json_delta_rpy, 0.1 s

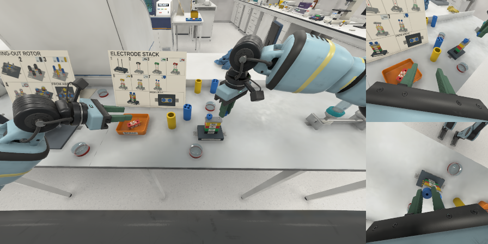R 509 -160 174, 0 0 -100, -59 81 0, 22. L 496 218 180, 57 -59 -57, -72 -70 0, 48. Base. Head 0 49. Camera 173 0 500, 66 0 -75, 0 -100 0

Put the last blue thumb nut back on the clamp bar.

{"right": {"position": {"x": 6.8, "y": 1.4, "z": -0.9}, "rotation": {"roll": 0.0, "pitch": 0.1, "yaw": 0.9}, "grip": 0.00}}
